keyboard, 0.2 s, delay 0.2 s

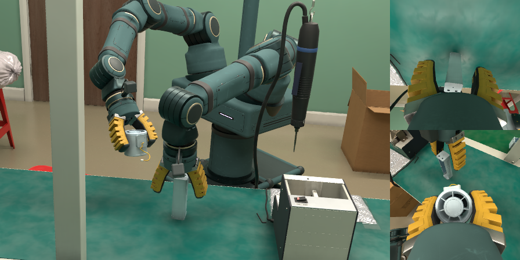R -102 488 1090, 44 65 -61, -78 -6 -62, 52. L 3 536 973, 4 99 13, -99 1 17, 65. Camera 615, 3 38 93, 100 -7 0

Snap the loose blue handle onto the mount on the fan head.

R> x9 L> d1 r4 w4 k8 j1 x1
